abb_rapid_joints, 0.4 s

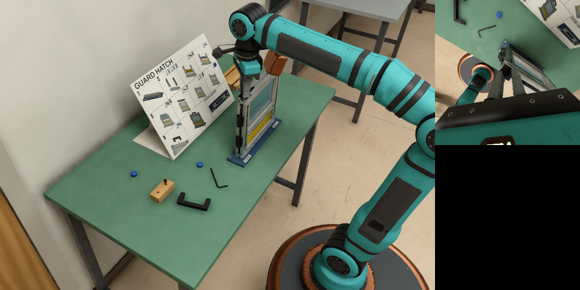R joints 4 -14 100 0 94 127, 505 -29 285, 0 0 -100, 76 -65 0, 18. Camera 17 824 977, 41 -60 -68, -82 -57 0
MoveAbsJ [3.8,-14.1,100.2,0.0,93.8,127.0], vmax, fine, tool0;
g_MoveTo 17.8;

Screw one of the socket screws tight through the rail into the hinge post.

MoveAbsJ [3.7,-14.0,100.2,-0.1,94.0,67.8], vmax, fine, tool0;
